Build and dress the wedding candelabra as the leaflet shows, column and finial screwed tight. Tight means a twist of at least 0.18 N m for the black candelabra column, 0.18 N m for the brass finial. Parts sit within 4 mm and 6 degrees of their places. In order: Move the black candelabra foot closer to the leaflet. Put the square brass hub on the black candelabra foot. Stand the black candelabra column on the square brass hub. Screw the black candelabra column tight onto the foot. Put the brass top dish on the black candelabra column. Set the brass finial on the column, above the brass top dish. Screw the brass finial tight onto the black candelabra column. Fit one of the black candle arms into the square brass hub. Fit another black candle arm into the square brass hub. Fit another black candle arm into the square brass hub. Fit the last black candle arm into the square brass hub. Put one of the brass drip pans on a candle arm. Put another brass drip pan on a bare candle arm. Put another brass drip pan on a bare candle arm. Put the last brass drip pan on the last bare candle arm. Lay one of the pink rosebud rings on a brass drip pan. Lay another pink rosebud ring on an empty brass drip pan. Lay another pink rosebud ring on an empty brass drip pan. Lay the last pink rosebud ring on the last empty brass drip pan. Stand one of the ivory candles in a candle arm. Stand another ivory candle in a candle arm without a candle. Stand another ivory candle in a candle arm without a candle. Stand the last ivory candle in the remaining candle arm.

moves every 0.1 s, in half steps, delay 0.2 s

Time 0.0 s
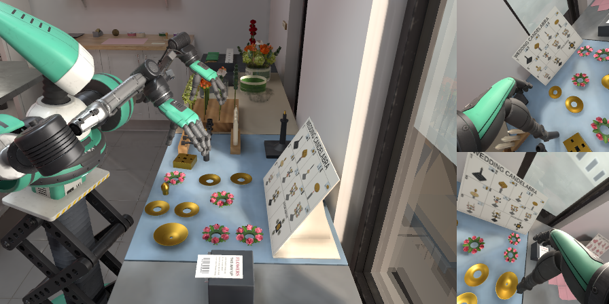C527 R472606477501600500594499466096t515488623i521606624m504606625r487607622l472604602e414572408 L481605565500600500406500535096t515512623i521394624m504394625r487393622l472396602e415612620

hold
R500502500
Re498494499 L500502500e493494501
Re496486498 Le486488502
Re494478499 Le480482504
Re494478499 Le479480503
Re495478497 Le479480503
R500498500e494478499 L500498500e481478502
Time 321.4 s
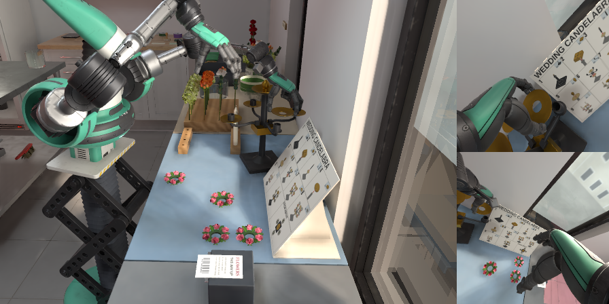C527 R492562506500600500597500476096t515488623i521606624m504606625r487607622l472604602e428552447 L550612558500600503403499524077t515499624i523407625m507406625r490458556l478458551e468567625

hold
L492508480510500503500
L483516463520500505500
L476524448524500505500
L477526451524500505500
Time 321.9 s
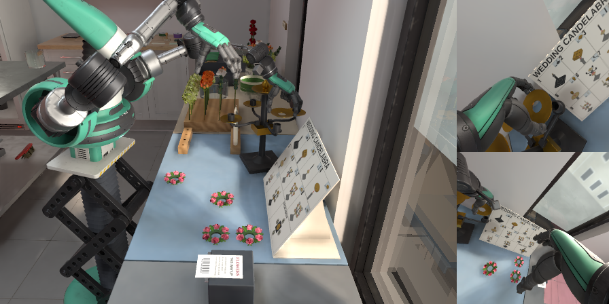C527 R492562507500600500597500476096t515488623i521606624m504606625r487607622l472604602e428552447 L549613556499600508403497524077t515499624i523407625m507406625r490458556l478458551e469567624

L485528468516500503500
L495524488508500502500
L496514503502500501500
L497504505
L499500506
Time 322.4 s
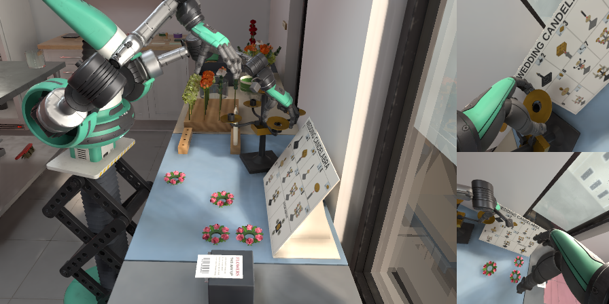C527 R492562506500600500597500476096t515488623i521606624m504606625r487607622l472604602e428552447 L545620549495597522403490523077t515499624i523407625m507406625r490458556l478458551e472566612

L499500506498500499500
L497500505490500497500e493500523
L496500507480500495500
L498502508474500494500
L498504508474500494500
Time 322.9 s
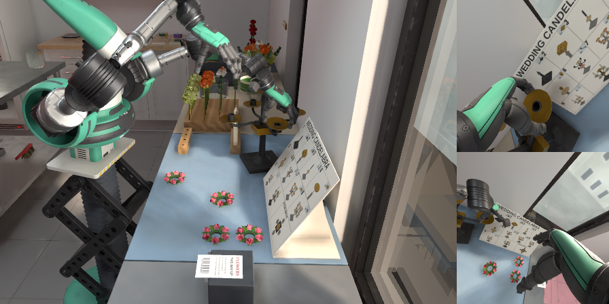C527 R492562506500600500597500476096t515488623i521606624m504606625r487607622l472604602e428552447 L545620550496598517403492523077t515499624i523407625m507406625r490458556l478458551e472566615

L500502504484500497500
hold
hold
L498500499
Lt499490501i501505501m499506500r500499500
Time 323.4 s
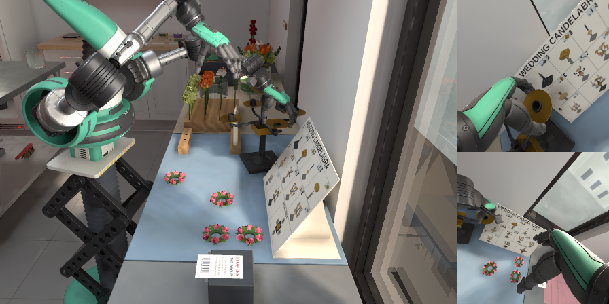C527 R492562506500600500597500476096t515488623i521606624m504606625r487607622l472604602e428552447 L545621551500600503403499524077t515499624i523407625m507406625r490458556l478458551e470569623

hold
hold
hold
L500510500
L500520500
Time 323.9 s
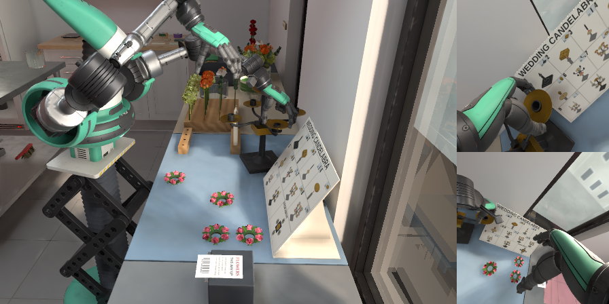C527 R492562506500600500597500476096t515488623i521606624m504606625r487607622l472604602e428552447 L545621551500600503403499524077t515499624i524407626m506406625r490457556l478458551e470569623

L499524502
L500520500e499502502
L500512500e498494499
Le498494499
hold
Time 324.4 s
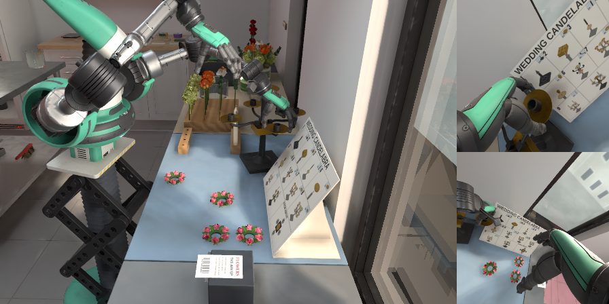C527 R492562506500600500597500476096t515488623i521606624m504606625r487607622l472604602e428552447 L545626551500600503403499524077t514499624i525407626m506407625r490457556l478458551e470570623

hold
Lt501492500i499503500m501504499
Lt500497500i500501500m500501500
Lt500501500i500499500m500499500
Lt500501500i500499500m500499500
Lt500502500i500498500m500498500
Lt500502500i500497500m500497500
Lt500506500i500494500m500494500r500501501l500501501
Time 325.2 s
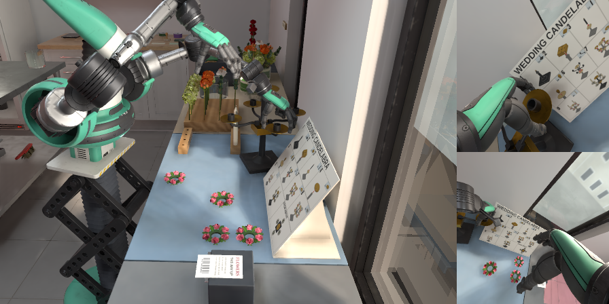C527 R492562506500600500597500476096t515488623i521606624m504606625r487607622l472604602e428552447 L545626551500600503403499524080t514500624i525406626m506405625r490457556l478458551e470569623

Lt500507500i500494500m500494500r500500503
Lt501506500i499496500r500501504l501502505
Li499498500r500502507l501501504
Lr500501504l501501506
Lr499499503
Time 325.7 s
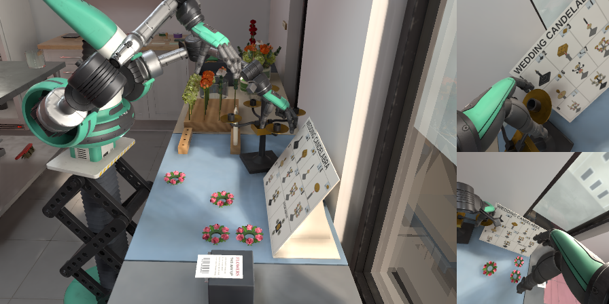C527 R492562506500600500597500476096t515488623i521606624m504606625r487607622l472604602e428552447 L545626551500600503403499524095t515509624i524398626m506398625r490458559l478460554e470569623

Lr500500502l500501504
Lr500500502l500500502
Ll500500501
L500496500t500501500i500499500m500498501r500501501
L500484500
L497470496r500501501
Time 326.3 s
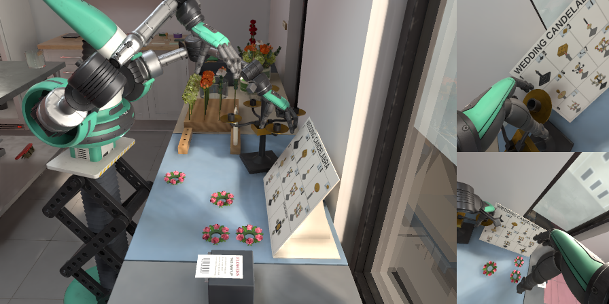C527 R492562506500600500597500476096t515488623i521606624m504606625r487607622l472604602e428552447 L545626551500600503403499524096t515509624i524398626m506398625r490459565l479461559e470569623

L484466474500504500500
L467472448498510499500i500498499m500500499
L452494430498514499500
L445520422498516499500
L439542424498516499500e512504470
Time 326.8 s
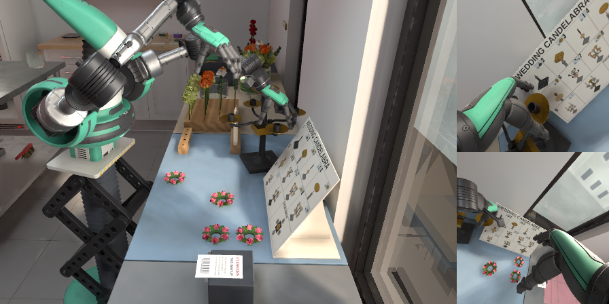C527 R492562506500600500597500476096t515488623i521606624m504606625r487607622l472604602e428552447 L541620544500600502404500528096t515510624i524399626m506396625r490460566l479461559e470567620

L437552429498516499500e510500470
L436558435498514499500e511508472
L433562441498514499500e512516475
L432568449498516499500e512522479
L432572458498516499500e511524481
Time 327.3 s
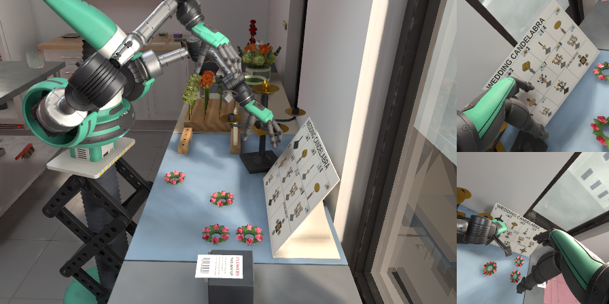C527 R492562506500600500597500476096t515488623i521606624m504606625r487607622l472604602e428552447 L525632525501600501409501541096t515510624i523400626m506396625r490460566l479461559e473569613

L433574465497516501500e511524483
L432578471497514501500
L433578478498516499500
L433580487498516499500
L441572493497514501500
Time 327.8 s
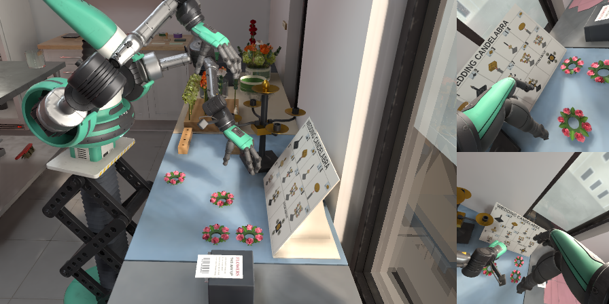C527 R492562506500600500597500476096t515488623i521606624m504606625r487607622l472604602e428552447 L509649516502600500415501552096t515510624i523400626m506396625r490460566l479461559e476574609

L452558499497510501500e504528495
L470532501
L489510499
hold
hold
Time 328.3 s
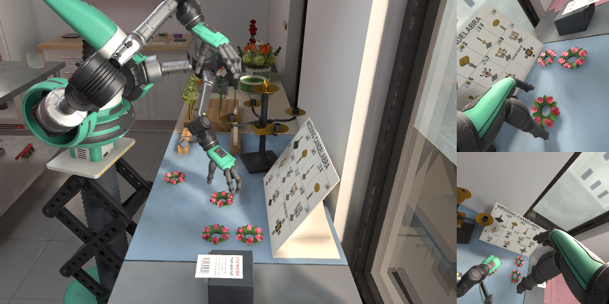C527 R492562506500600500597500476096t515488623i521606624m504606625r487607622l472604602e428552447 L495665514502600498421502561096t515510624i523401626m506396625r490460566l479461559e477583608

hold
L502514501
L504530502500502500500
L501542503
L502542501
L500536500
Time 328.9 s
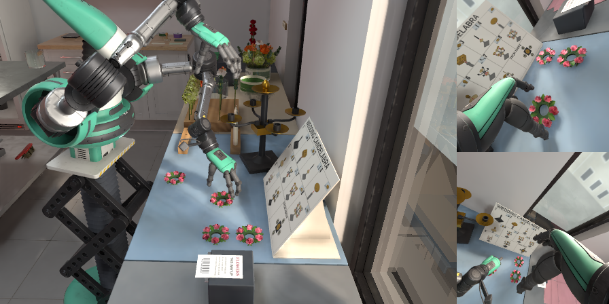C527 R492562506500600500597500476096t515488623i521606624m504606625r487607622l472604602e428552447 L495668514501600498421502561096t515510624i523401626m506396625r490460566l479461559e477584607

L500526500
L500514500
hold
hold
hold
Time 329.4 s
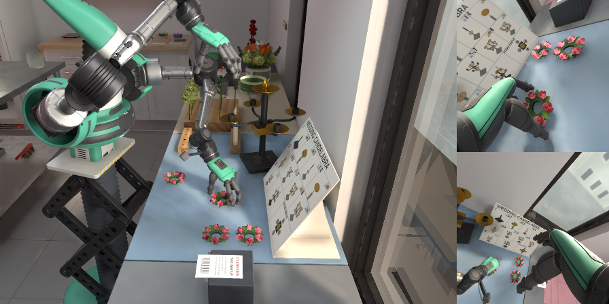C527 R492562506500600500597500476096t515488623i521606624m504606625r487607622l472604602e428552447 L496676514501600498421502562096t515510624i523401626m506396625r490460566l479461559e478590606

Lt500493500i500501499m500507500
Lt500487500i500506499m500512500
Lt500487500i500506499m500513500
Lt500488500m500513500
Lt500496501i500494500m500501501
Lt500494501i500497501m501500500r500500498l500500498
